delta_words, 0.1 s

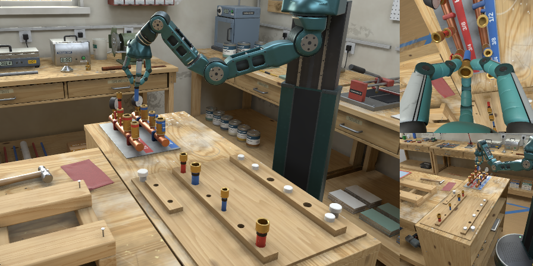R -226 364 1423, -11 99 1, 94 11 -31, 17, tips 0 -17 151, 14 8 151, -15 9 151. Base. Camera 594, 1 37 93, 100 -3 0

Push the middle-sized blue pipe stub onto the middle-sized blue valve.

R right 8 away 47 cw 5 open 12t500531479i462478465m538477465 B500500500
